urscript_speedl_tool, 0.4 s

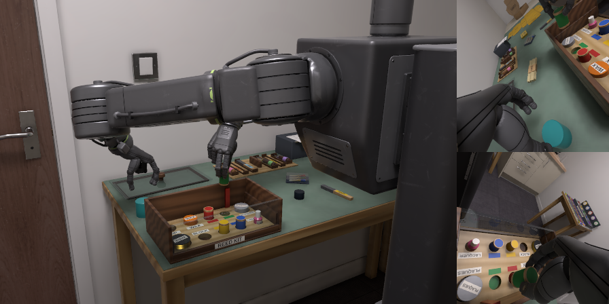R -12 363 966, -10 99 12, -30 9 -95, 20, tips 13 24 104, 19 56 105, 6 56 105, -8 35 47, -18 34 43. L -234 410 998, -4 100 -3, -72 -5 -69, 53, tips 13 -6 104, 20 -72 105, 6 -72 105, -8 -33 56, -18 -33 49. Base. Camera 500, 0 31 95, 100 0 0

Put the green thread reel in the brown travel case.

speedl(in_tool([0.020, 0.006, 0.111, -0.06, 0.02, -0.07]), a=5) # right
rq_move(239) # right
set_thumb([0.000, 0.000, 0.000]) # right
set_index([0.000, 0.000, 0.000]) # right
set_middle([0.000, 0.000, 0.000]) # right
set_ring([0.000, 0.000, 0.000]) # right
set_little([0.000, 0.000, 0.000]) # right
speedl(in_tool([0.000, 0.000, 0.000, 0.00, 0.00, 0.00]), a=5) # left
rq_move(89) # left
set_thumb([0.000, 0.000, 0.000]) # left
set_index([0.000, 0.000, 0.000]) # left
set_middle([0.000, 0.000, 0.000]) # left
set_ring([0.000, 0.000, 0.000]) # left
set_little([0.000, 0.000, 0.000]) # left
set_base([0.000, 0.000, 0.000])
